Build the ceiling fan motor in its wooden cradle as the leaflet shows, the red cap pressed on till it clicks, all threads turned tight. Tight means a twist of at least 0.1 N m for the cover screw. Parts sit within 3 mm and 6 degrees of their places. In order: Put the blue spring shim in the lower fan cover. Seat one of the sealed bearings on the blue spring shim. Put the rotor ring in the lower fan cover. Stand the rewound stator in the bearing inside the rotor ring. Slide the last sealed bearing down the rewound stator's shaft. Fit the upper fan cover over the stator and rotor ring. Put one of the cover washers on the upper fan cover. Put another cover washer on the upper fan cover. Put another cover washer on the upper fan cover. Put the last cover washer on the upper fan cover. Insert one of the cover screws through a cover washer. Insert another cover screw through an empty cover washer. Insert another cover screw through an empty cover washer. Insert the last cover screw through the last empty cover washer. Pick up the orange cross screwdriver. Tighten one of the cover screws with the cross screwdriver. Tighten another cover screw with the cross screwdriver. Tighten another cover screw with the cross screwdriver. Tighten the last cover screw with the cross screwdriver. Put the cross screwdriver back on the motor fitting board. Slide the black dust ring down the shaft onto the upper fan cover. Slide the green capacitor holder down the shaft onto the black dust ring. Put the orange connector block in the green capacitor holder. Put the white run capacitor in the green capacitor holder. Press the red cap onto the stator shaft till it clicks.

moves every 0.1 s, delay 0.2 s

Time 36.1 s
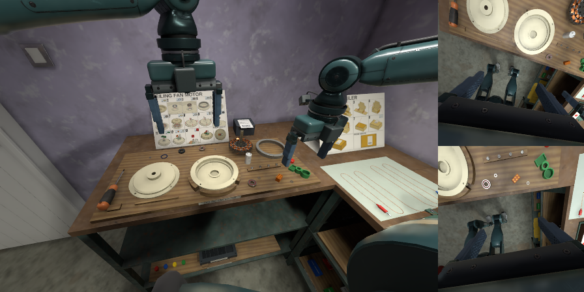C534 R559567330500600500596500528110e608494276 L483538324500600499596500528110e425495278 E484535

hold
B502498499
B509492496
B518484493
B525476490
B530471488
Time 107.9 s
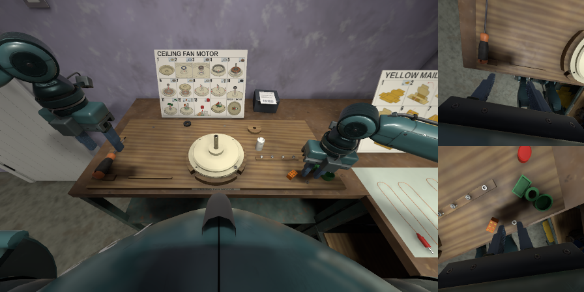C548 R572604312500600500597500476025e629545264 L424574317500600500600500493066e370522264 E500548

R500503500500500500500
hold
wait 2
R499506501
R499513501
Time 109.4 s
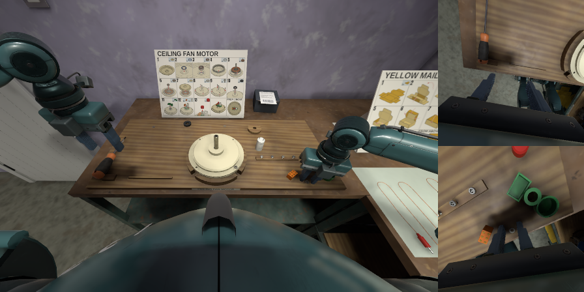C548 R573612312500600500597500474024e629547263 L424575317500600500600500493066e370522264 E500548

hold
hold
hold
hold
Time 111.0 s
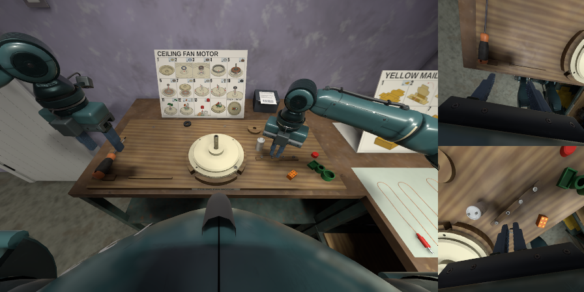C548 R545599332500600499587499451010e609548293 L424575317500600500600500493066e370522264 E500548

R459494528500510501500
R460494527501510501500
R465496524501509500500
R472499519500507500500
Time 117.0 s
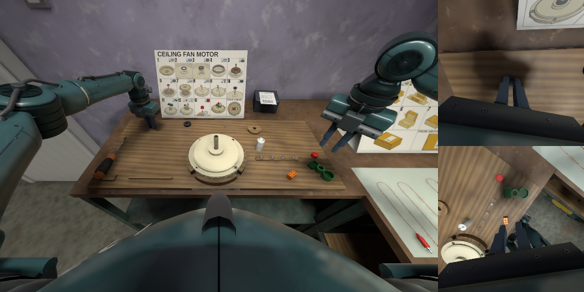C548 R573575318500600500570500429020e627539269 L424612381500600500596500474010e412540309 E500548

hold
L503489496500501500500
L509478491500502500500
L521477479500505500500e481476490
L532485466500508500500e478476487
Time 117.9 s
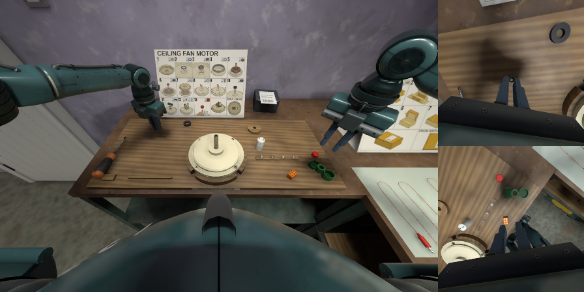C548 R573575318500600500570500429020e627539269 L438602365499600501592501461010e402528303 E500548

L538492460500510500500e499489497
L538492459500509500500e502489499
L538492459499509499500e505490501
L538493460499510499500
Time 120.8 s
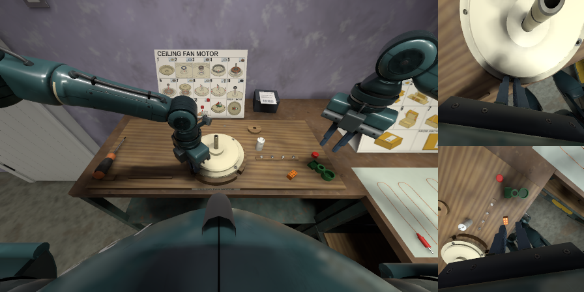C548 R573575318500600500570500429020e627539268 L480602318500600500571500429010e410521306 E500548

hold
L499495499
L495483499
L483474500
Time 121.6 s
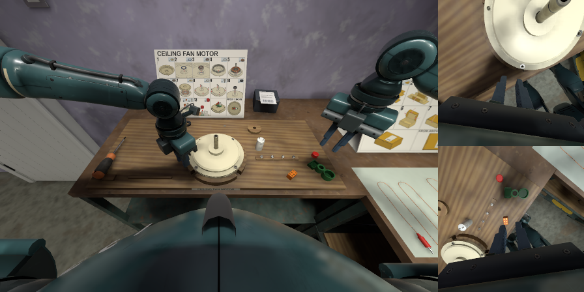C548 R573575317500600500570500429020e627539268 L469592318500600501571500429020e402516301 E500548

L449482498e463503461
L450482498e467504460
L450481499
L453483499
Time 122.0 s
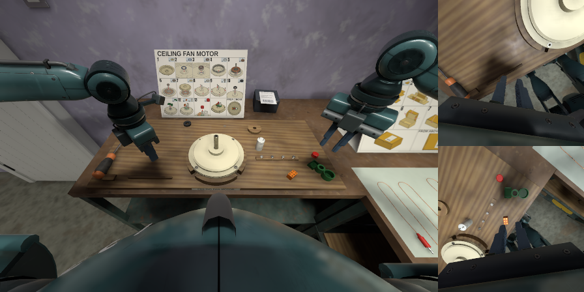C548 R573575318500600500570500429020e627539268 L448584317501600500571499429020e384516284 E500548

L458485499
L467488500
L478492500
L487495500
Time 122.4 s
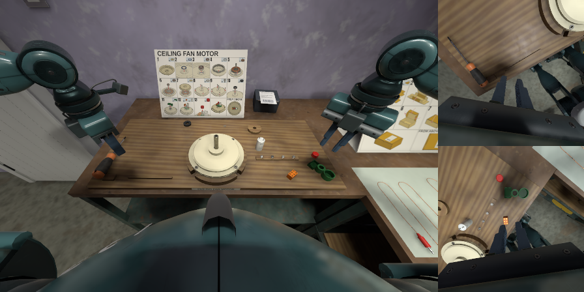C548 R573575318500600500570500429020e627539268 L429577317501600500571499429020e373521268 E500548

hold
hold
hold
hold
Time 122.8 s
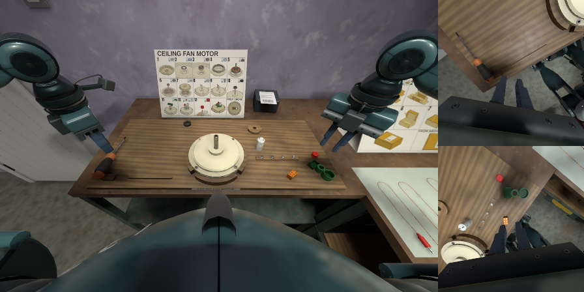C548 R573575318500600500570500429020e627539268 L424575317501600500571500429020e370523264 E500548

B500500501
B500500509
B500500525
B500500542
B500500555
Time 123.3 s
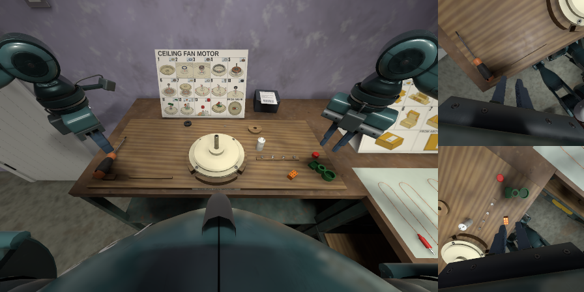C548 R573575318500600500570500429020e627539268 L424575317500600500571500429020e370522264 E500548

B500500563
B500500566
B500500564
B500500556
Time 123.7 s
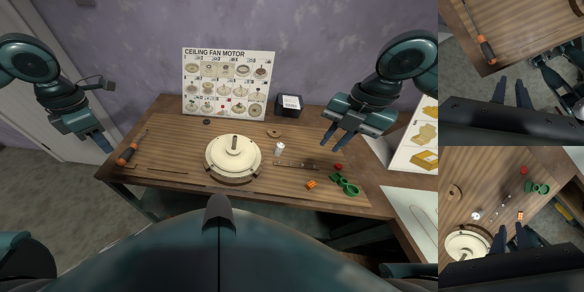C548 R573575318500600500570500429020e627539268 L424575317500600500571500429020e370522264 E500548

B500500544
B500500528
hold
hold
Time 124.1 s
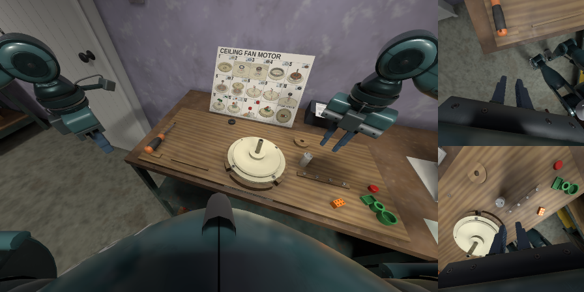C548 R573575317500600500570500429020e627539269 L424575317501600500571500429020e370522264 E500548

R500501502500499500505 B500500500
R497506512500494500500
R494513524500488500500
R491519535500482500500
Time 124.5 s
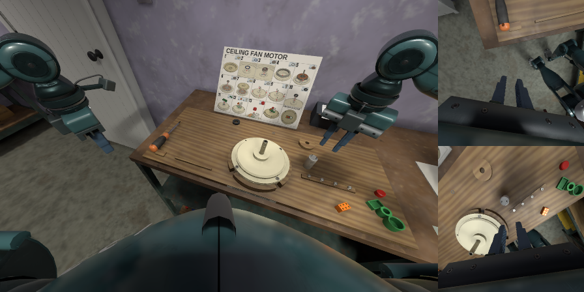C548 R573575318500600500571500429025e627539269 L424575317500600500571500429020e370522264 E500548

R489523542500479500500
R488525546500477500500
R488526547500476500500
R489525547501476501500
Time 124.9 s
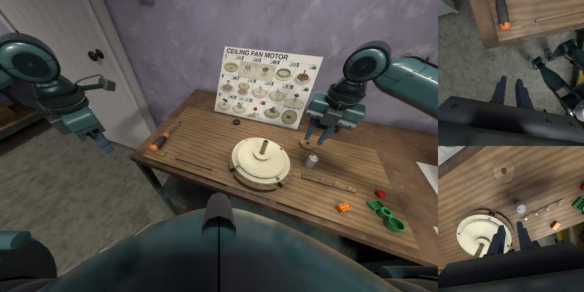C548 R570582332500600499586499448025e621542279 L424575317500600500571500429020e370522264 E500548

R489525546501477501500e473506528
R488525546501477500500e470506527
R488524546501477500500e466505528
R490523541501479500500
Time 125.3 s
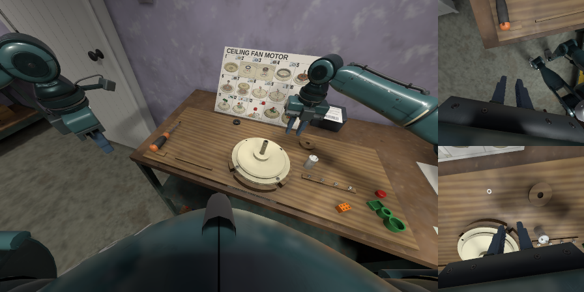C548 R565593352500600499598500481025e610546292 L424575317500600500571500429020e370522264 E500548

R492520534501483500500
R495518521501489500500
R497514510501495500500
R500508504501498500500
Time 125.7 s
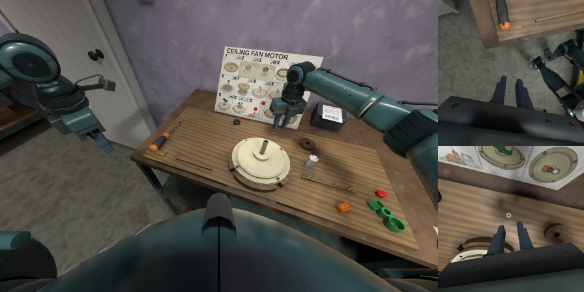C548 R561603369500600499599500511025e596549303 L424575317500600500571500429020e370522264 E500548

hold
R500500500
hold
hold
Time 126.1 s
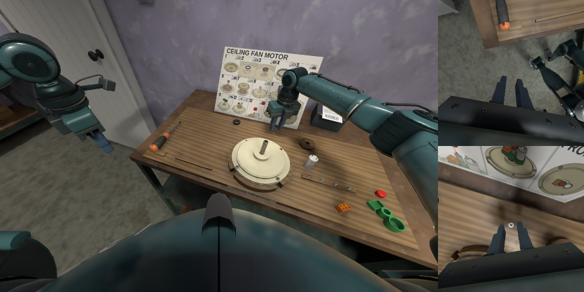C548 R560607372500600500599500517025e593550304 L424575317500600500571500429020e370522264 E500548

hold
R500506501
R499512502
R499514501
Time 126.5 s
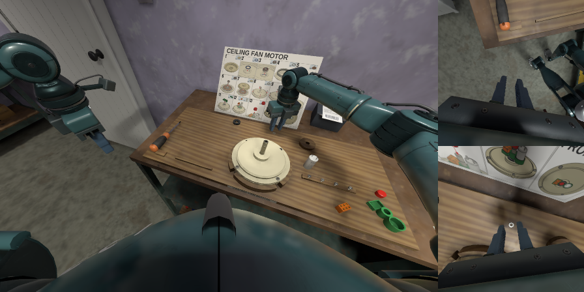C548 R560607372500600500599500516025e593550304 L424575317500600500571500429020e370522264 E500548

R500511501
hold
R500502500
hold
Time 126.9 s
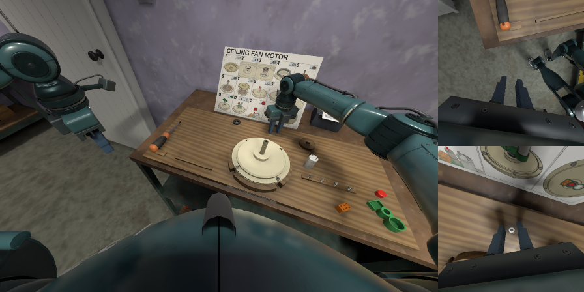C548 R560612372500600500599500516025e592552304 L424575317500600500571500429020e370522264 E500548

hold
R500502500500500501475
hold
hold
hold
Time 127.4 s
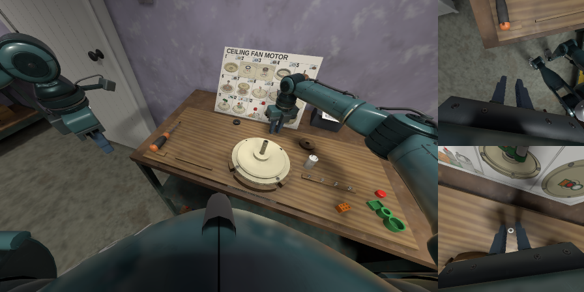C548 R561612373500600500599500516015e592553304 L424575317500600500571500429020e370522264 E500548

hold
hold
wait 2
R497490498
R493479495500499500500
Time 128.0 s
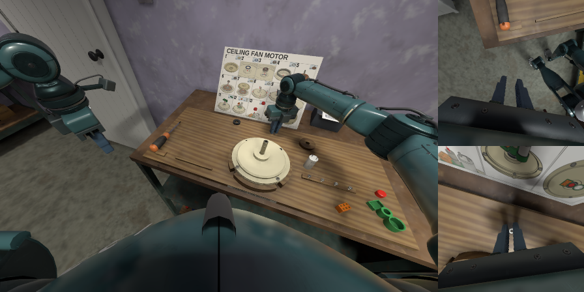C548 R560612373500600500599500517010e592553304 L424575317500600500571500429020e370522264 E500548

R481473489500496500500
R469476482499493499500
R461479478499492499500e496492503
R459482477500491500500e495492504
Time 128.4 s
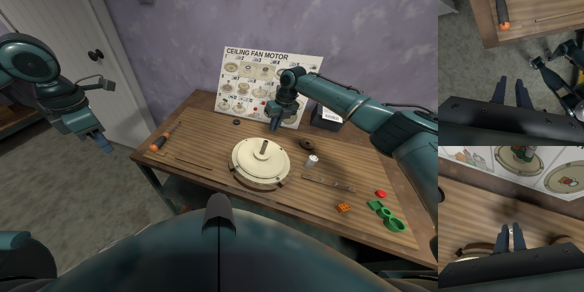C548 R556605370499600500598500519010e593550304 L424575317500600500571500429020e370522264 E500548

R458486476500491500500e492494505
R460490476499491500500
R464493479499492500500
R470498483499494501500
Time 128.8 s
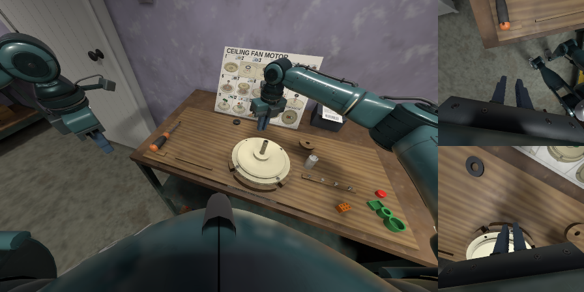C548 R539597360500600501595499531010e591547306 L424575317500600500571500429020e370522264 E500548

R481504489500496500500
R491509494500498500500
R497507498
hold
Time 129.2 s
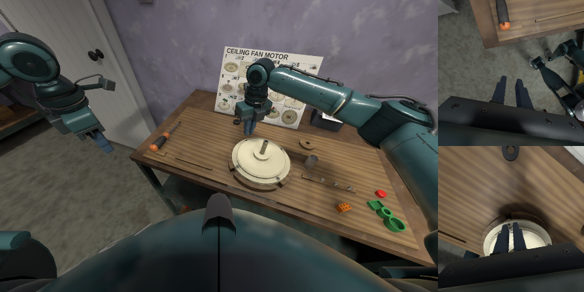C548 R526596353501600500591500540010e586548308 L424575317500600500571500429020e370522264 E500548

hold
hold
hold
R499504502
R498509503
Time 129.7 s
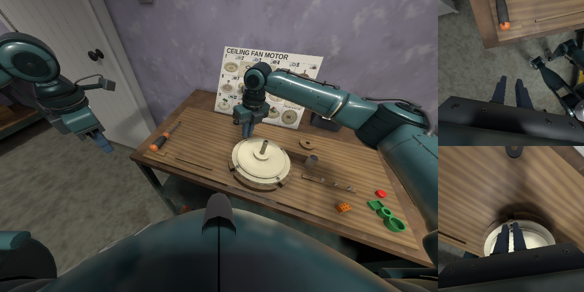C548 R525598352500600500591500541010e586549308 L424575317500600500571500429020e370522264 E500548

R498513502
R500513500
R501508499
hold
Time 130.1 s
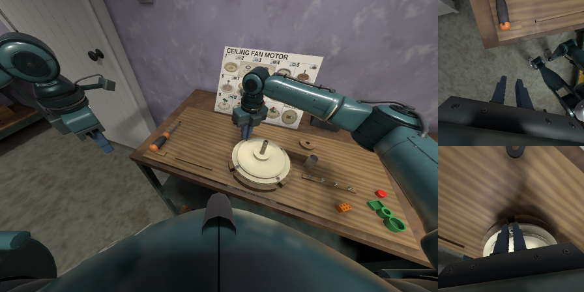C548 R525602353500600500591500541010e585550308 L424575317500600500571500429020e370522264 E500548

hold
R500501500500500500514
hold
hold
hold
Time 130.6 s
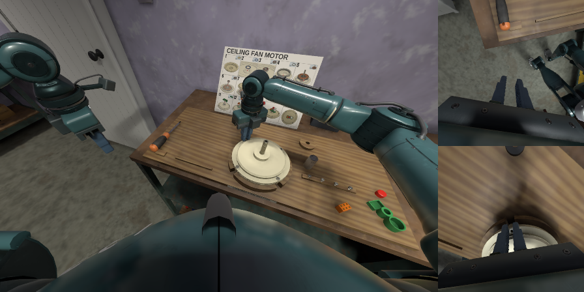C548 R525603353500600500591500541011e585551308 L424575317500600500571500429020e370522264 E500548

R501499500
R504488498
R509477494500501500500
R522476485500503500500
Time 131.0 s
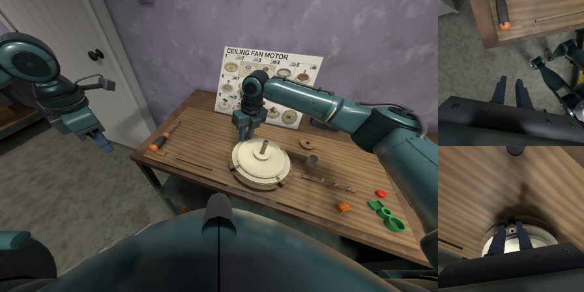C548 R525603353500600500591500541024e585551308 L424575317500600500571500429020e370522264 E500548

R534482475500505500500e537492482
R541489470500506500500e543495475
R543493469500506500500e544495470
R544498468499507500500
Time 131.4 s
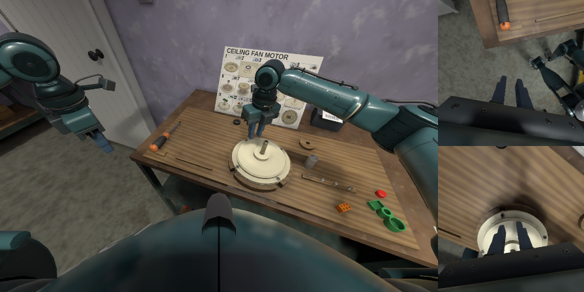C548 R534594346500600500593500537024e595548304 L424575317500600500571500429020e370522264 E500548

R544500469499507500500
R543501469500506500500
R543502468500506500500
R543502468500506500500
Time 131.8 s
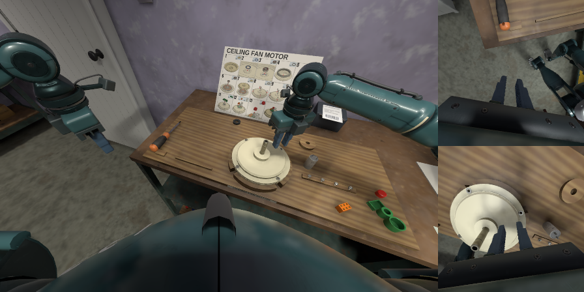C548 R552592333500600500596500527024e613546289 L424575317500600500571500429020e370522264 E500548

R541505470499506500500
R529516479499504499500
R515526490500502499500
R506526497
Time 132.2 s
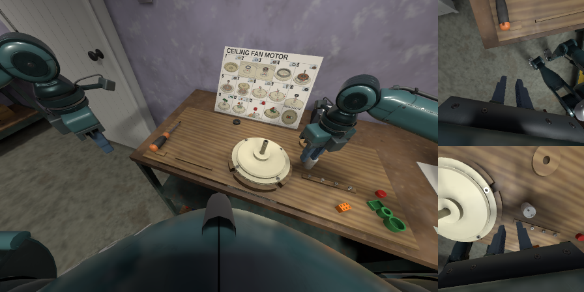C548 R571593319499600500598501518024e627544269 L424575317500600500571500429020e370522264 E500548

R502518499
R500509500
hold
hold
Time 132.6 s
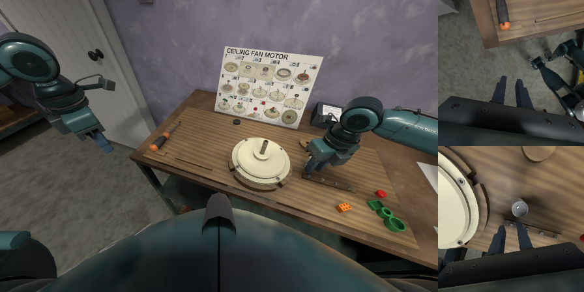C548 R575603316500600500599500517024e629546264 L424575317500600500571500429020e370522264 E500548

hold
hold
R500507500
R500513499499501500500
R500514499
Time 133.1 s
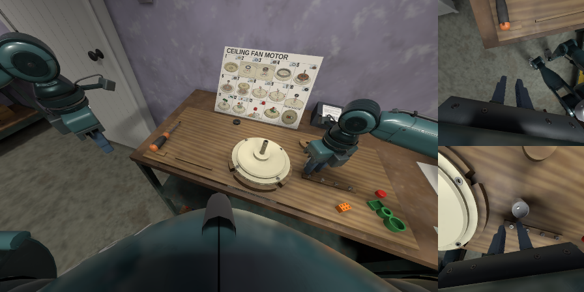C548 R575604316500600500599500517024e629546264 L424575317500600500571500429020e370522264 E500548

R500511500
hold
hold
R500500500
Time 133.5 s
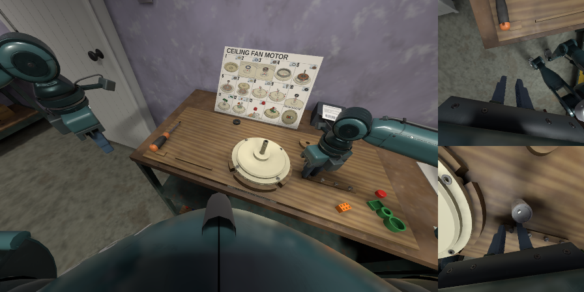C548 R575609316500600499599500516024e628547264 L424575317500600500571500429020e370522264 E500548

hold
R500500500500500500476
hold
hold
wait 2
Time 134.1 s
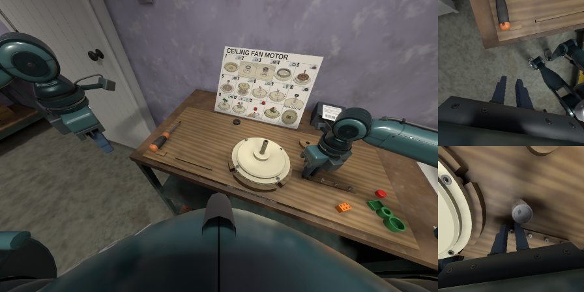C548 R575609316500600499599500516012e628547264 L424575317500600500571500429020e370522264 E500548

hold
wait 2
R500487500
R497474501
R487467509500498500500e495493515
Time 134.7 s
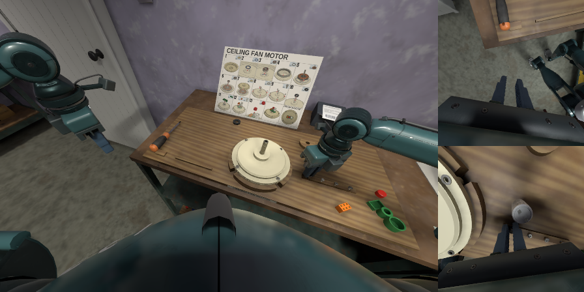C548 R574609316500600499599500516009e628547264 L424575317500600500571500429020e370522264 E500548

R476469518500496500500e487496530
R467476525500495500500e480499540
R460486528500494501500
R458492530500493500500
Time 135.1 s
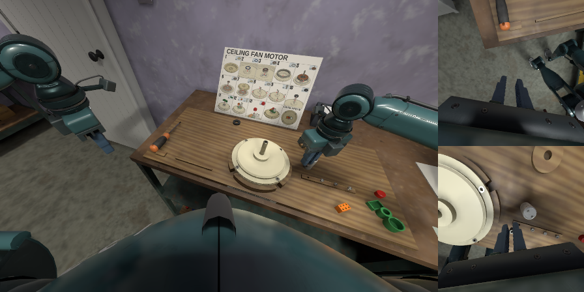C548 R567596321500600500598500520009e626546271 L424575317500600500571500429020e370523264 E500548

R458495531501493500500
R458497531501494500500
R457499531501494501500
R457501531500493501500
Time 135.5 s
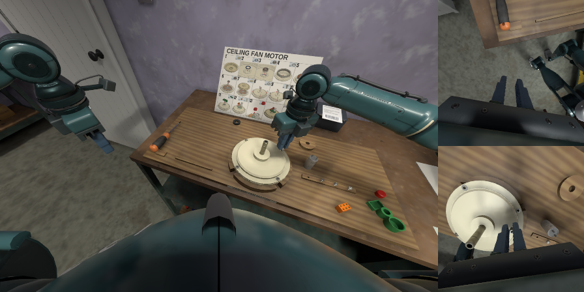C548 R550592334500600500596500529009e613547290 L424575317500600500571500429020e370522264 E500548

R459503530500494500500
R464505526501495500500
R471508521501495500500e472499514
R484511513
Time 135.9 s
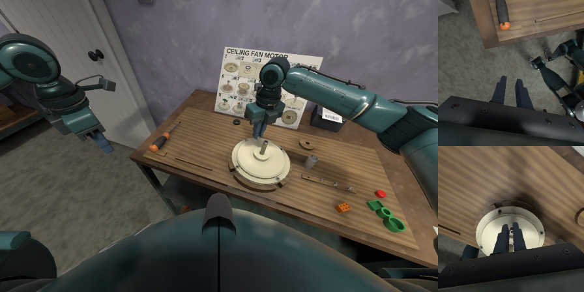C548 R531593348500600499593500538009e595548304 L424575317500600500571500429020e370522264 E500548

R493513506
R499509501
hold
hold
